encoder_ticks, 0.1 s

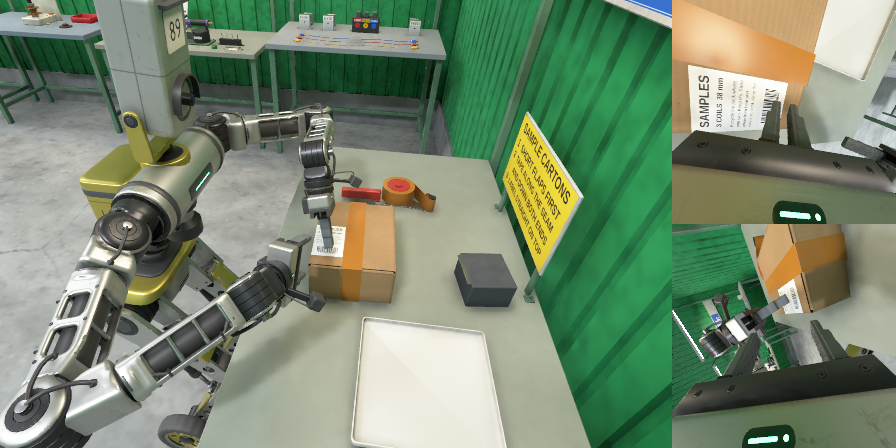R joints 56 78 -49 128 129 -46 45, 365 -130 208, 18 89 -43, -9 -42 -90, 70. L joints 89 31 -79 117 82 -75 91, 402 -8 147, 23 -40 -89, 2 -91 41, 11. Torso joints 309. Base. Camera 495 -676 753, -9 77 -63, 99 13 2
2682,2935,1485,3505,3518,1525,2563,70,3063,2395,1149,3374,2981,1193,3082,11,309,0,0,2048

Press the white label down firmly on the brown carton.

2670,2933,1496,3505,3514,1523,2565,70,3097,2477,1186,3422,3054,1166,3053,28,310,0,0,2048
